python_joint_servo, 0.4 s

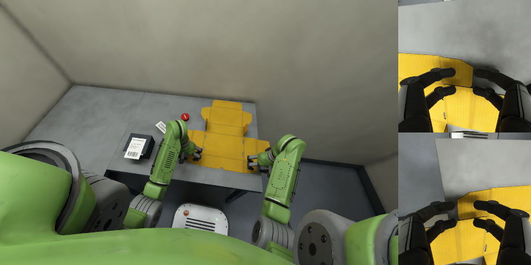R joints 15 -36 66 73 141 134 28, 388 -232 15, -1 19 -98, 0 98 19, 30, tips 18 -23 131, 18 23 130, -18 23 130, -18 -23 131. L joints -8 -24 40 95 137 140 48, 386 107 15, -1 -19 -98, -1 98 -19, 30, tips 18 23 131, 18 -23 131, -18 -23 131, -18 23 131. Torso joints 757. Base. Head 10 58. Camera 99 12 739, 52 9 -85, 18 -98 0
right.servo_j([0.259, -0.635, 1.149, 1.283, 2.463, 2.342, 0.488])
right.gripper.move(0.030)
right.move_thumb(0.018, -0.023, 0.131)
right.move_index(0.018, 0.023, 0.130)
right.move_middle(-0.018, 0.023, 0.130)
right.move_ring(-0.018, -0.023, 0.131)
left.servo_j([-0.139, -0.424, 0.703, 1.654, 2.393, 2.452, 0.836])
left.gripper.move(0.030)
left.move_thumb(0.018, 0.023, 0.131)
left.move_index(0.018, -0.023, 0.131)
left.move_middle(-0.018, -0.023, 0.131)
left.move_ring(-0.018, 0.023, 0.131)
torso.move(0.757)
base.move(0.000, 0.000, 0.000)
head.move(0.176, 1.011)

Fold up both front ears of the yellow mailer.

right.servo_j([0.238, -0.655, 1.160, 1.249, 2.525, 2.252, 0.559])
left.servo_j([-0.162, -0.386, 0.620, 1.679, 2.434, 2.392, 0.899])
left.move_thumb(0.018, 0.023, 0.130)
torso.move(0.753)
head.move(0.174, 1.010)
